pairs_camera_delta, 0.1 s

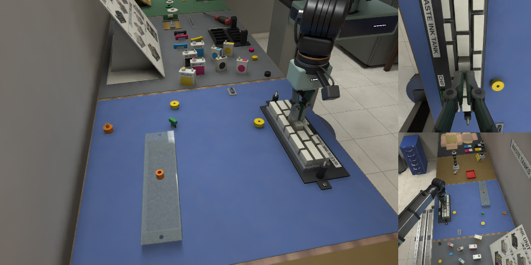R 236 -45 662, 2 75 66, -98 13 -11, 4. Base. Camera 480, -2 -75 -66

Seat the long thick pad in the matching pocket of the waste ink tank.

position x=+0 y=+7 z=+6 grip=+3
